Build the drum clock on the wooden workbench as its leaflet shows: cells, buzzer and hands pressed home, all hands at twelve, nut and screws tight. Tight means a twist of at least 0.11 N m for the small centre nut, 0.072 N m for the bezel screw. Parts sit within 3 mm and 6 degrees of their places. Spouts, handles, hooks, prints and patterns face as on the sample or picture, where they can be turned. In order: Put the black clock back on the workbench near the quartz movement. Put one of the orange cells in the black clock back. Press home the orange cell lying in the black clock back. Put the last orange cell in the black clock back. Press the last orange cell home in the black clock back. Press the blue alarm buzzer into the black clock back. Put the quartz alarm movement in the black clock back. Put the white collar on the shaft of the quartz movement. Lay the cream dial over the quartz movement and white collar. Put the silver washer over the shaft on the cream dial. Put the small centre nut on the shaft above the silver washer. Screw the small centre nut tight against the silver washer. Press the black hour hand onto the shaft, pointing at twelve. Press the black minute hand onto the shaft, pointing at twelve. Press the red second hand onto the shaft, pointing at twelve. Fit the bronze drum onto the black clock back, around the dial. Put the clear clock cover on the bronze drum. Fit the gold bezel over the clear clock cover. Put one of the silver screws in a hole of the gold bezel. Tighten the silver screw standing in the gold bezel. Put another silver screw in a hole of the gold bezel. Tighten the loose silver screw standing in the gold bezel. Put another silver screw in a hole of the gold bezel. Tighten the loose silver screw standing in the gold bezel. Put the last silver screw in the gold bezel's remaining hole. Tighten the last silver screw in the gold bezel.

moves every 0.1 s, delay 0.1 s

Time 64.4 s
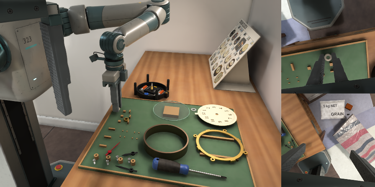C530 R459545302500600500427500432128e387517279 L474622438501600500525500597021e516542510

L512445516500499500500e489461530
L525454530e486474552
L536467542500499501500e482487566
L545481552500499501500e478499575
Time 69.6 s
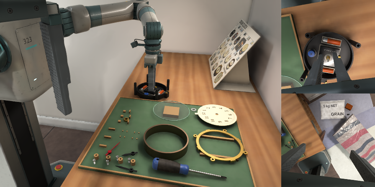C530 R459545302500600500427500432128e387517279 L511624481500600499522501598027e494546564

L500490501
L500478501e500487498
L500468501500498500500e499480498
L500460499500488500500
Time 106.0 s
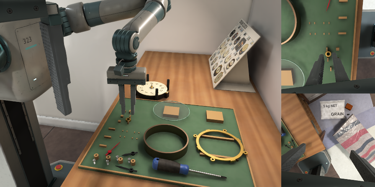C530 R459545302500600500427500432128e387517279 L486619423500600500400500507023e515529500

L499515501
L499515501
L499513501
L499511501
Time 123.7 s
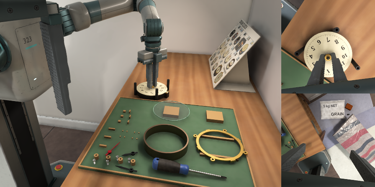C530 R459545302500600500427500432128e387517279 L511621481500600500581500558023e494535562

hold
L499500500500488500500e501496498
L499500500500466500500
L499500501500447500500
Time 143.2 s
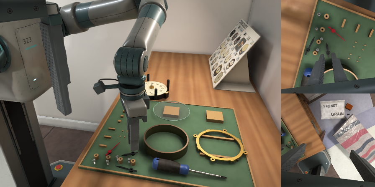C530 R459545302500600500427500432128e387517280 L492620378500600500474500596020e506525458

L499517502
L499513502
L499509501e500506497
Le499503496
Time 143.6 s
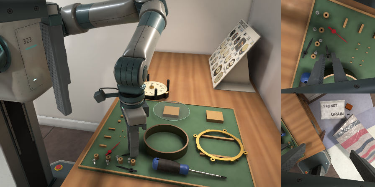C530 R459545302500600500427500432128e387517280 L492626378500600500474500596020e507529457

hold
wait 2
L500499501500500500480
hold
hold
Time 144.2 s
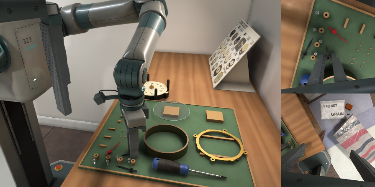C530 R459545302500600500427500432128e387517280 L492627378500600500474500596020e506529457

hold
hold
hold
hold
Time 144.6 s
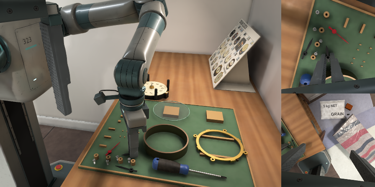C530 R459545302500600500427500432128e387517280 L492627378500600500474500596012e506530457

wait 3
L499496501
L499491501
L499479502499498500500
L499462502499494500500
L501449508500487500500
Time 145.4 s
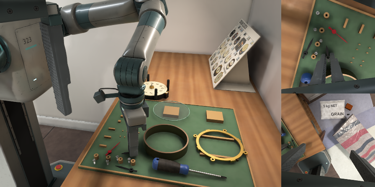C530 R459545302500600500427500432128e387517280 L492625378500600500473500596012e506528457

L502444518500477500500
L505451534500468500500e498459533
L507463551500462500500e501461547
L510477565500459501500e503468557
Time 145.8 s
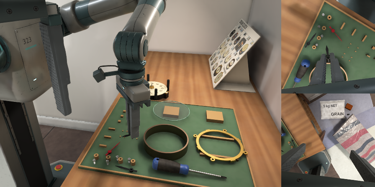C530 R459545302500600500427500432128e387517280 L493609383501600499453501588012e506517464

L511489572500458501500e504475563
L512495575501458501500e503480565
L512498575501457501500e500482565
L511499575501457500500
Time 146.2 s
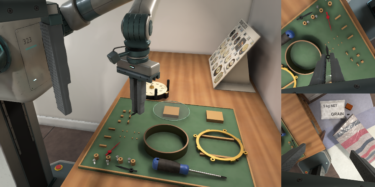C530 R459545302500600500427500432128e387517280 L496603404500600499418501558012e506506484

L511499575500457500500
L511500575500458500500
L511500575500458501500e487491568
L511500575501458501500e483491566
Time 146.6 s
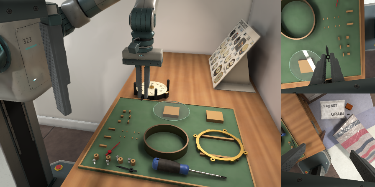C530 R459545302500600500427500432128e387517279 L500603428500600499401501513012e505501507

L511499575501457500500
L511499575501457500500
L511499575501458500500e479514573
L512502574501459500500e480528576
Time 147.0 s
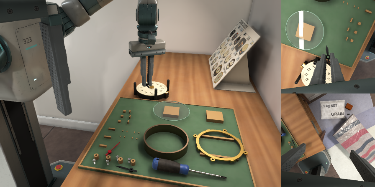C530 R459545302500600500427500432128e387517279 L504603453500600499406500465012e498499530

L511506572501459500500e480539575
L510512562501464500500e483543563
L507518547501472500500e488538545
L504519529501482500500
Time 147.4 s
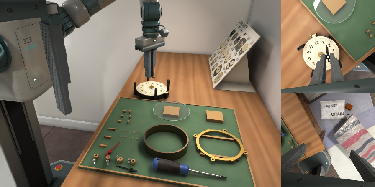C530 R459545302500600500427500432128e387517279 L508605476500600499431499427012e491510555

L502516515
L500510506
L499505502
L499502501
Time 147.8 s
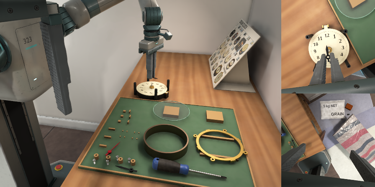C530 R459545302500600500427500432128e387517279 L509610483500600500444500417012e490517561

L499501501
hold
hold
hold
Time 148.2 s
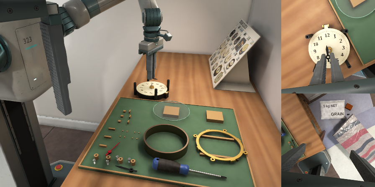C530 R459545302500600500427500432128e387517279 L509611483500600500444500417012e490517562

hold
hold
L499500500
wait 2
L501502496499499500500
L502506493499498500500
L503511493
L502515495500498500500
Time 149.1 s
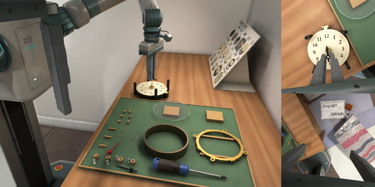C530 R459545302500600500427500432128e387517279 L510612482500600500444500417012e491517561

L501515498
L500513500
L499509500
L499506501
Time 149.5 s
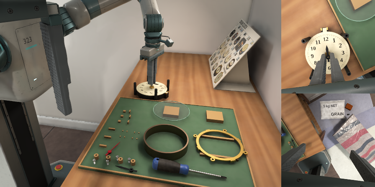C530 R459545302500600500427500432128e387517279 L510617480500600500446500416012e493520559

hold
hold
hold
L499497501
L499491501
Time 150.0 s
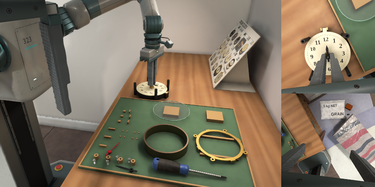C530 R459545302500600500427500432128e387517279 L510618480500600500446500416012e493520559

L499483501
L498478502
L497483506e493491505
L497491509
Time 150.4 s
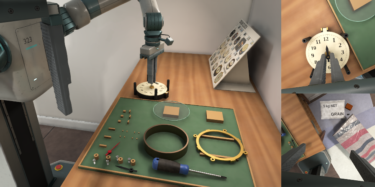C530 R459545302500600500427500432128e387517279 L510614480500600500446500416012e492519559

L497497509
hold
hold
hold
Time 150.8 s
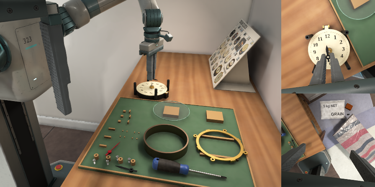C530 R459545302500600500427500432128e387517279 L510612483500600500446499416012e490518562

L499499500
hold
L500500498
L501503495
L502507494
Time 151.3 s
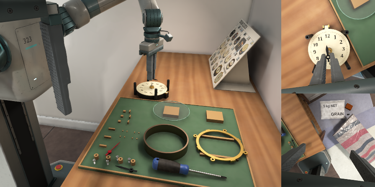C530 R459545302500600500427500432128e387517279 L510612482500600500446500416012e490517561

L502513495
L501514498
L500513500
L499509500
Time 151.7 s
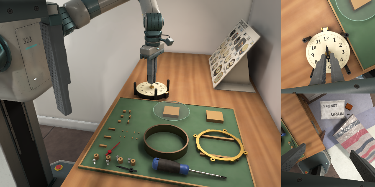C530 R459545302500600500427500432128e387517279 L510616481500600500446500416012e492519559

L499507500
hold
hold
hold
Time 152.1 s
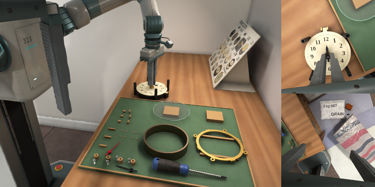C530 R459545302500600500427500432128e387517279 L510618481500600500446500416012e493520559

L499496501
L499490501
L499482501
L499478502
L497483505e493490503
